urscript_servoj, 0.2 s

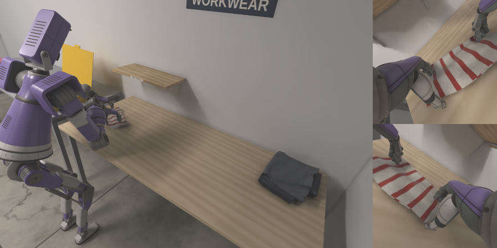R joints 39 15 -49 121 -16 -101 60, 423 -47 840, 7 -2 -100, 96 -26 7, 69, tips 15 5 125, 21 89 126, 4 89 125, -12 89 122. L joints 83 53 -86 109 37 -43 43, 507 131 839, 7 -3 -100, -87 49 -8, 80, tips 15 1 125, 21 -94 126, 4 -94 125, -13 -95 122. Torso joints 445. Base. Camera -371 -1121 1639, 74 42 -53, 53 -85 7
servoj([0.6792, 0.2668, -0.8545, 2.1195, -0.2856, -1.7576, 1.0458]) # right
rq_move(71) # right
set_thumb([0.015, 0.005, 0.125]) # right
set_index([0.021, 0.089, 0.126]) # right
set_middle([0.004, 0.089, 0.125]) # right
set_ring([-0.012, 0.089, 0.122]) # right
servoj([1.4534, 0.9276, -1.4943, 1.9051, 0.6532, -0.7453, 0.7540]) # left
rq_move(42) # left
set_thumb([0.015, 0.001, 0.125]) # left
set_index([0.021, -0.094, 0.126]) # left
set_middle([0.004, -0.094, 0.125]) # left
set_ring([-0.013, -0.095, 0.122]) # left
set_torso([0.445])
set_base([0.000, 0.000, 0.0000])

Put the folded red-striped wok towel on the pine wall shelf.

servoj([0.6680, 0.2693, -0.8605, 2.1061, -0.2944, -1.7368, 1.0558]) # right
rq_move(70) # right
set_thumb([0.015, 0.004, 0.125]) # right
servoj([1.4389, 0.9169, -1.4950, 1.8809, 0.6416, -0.7286, 0.7522]) # left
set_index([0.021, -0.095, 0.126]) # left
